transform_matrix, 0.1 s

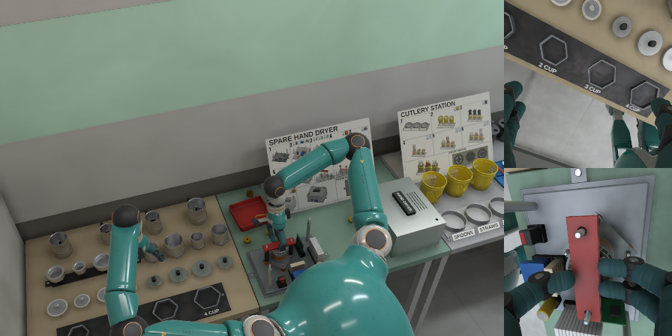R 354 -117 954, -19 8 -98, 89 -41 -21, 20, tips 0 -20 130, 12 17 131, -12 17 131. L 484 328 1085, 0 0 -100, 0 -100 0, 126, tips 0 75 145, 12 -74 147, -12 -74 147. Base. Camera -430 704 2346, 55 -49 -68, -67 -74 -1
right matrix: 0.414 0.889 -0.193 0.354 0.910 -0.406 0.084 -0.117 -0.004 -0.210 -0.978 0.954; gripper: 0.020; thumb: 0.000 -0.020 0.130; index: 0.012 0.017 0.131; middle: -0.012 0.017 0.131
left matrix: 1.000 0.000 0.000 0.484 0.000 -1.000 0.000 0.328 0.000 0.000 -1.000 1.085; gripper: 0.126; thumb: 0.000 0.075 0.145; index: 0.012 -0.074 0.147; middle: -0.012 -0.074 0.147
base: 0.000 0.000 0.000

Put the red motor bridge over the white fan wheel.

right matrix: 0.414 0.890 -0.192 0.354 0.910 -0.406 0.083 -0.117 -0.004 -0.210 -0.978 0.950; gripper: 0.005; thumb: 0.000 -0.012 0.126; index: 0.012 0.010 0.128; middle: -0.012 0.010 0.128
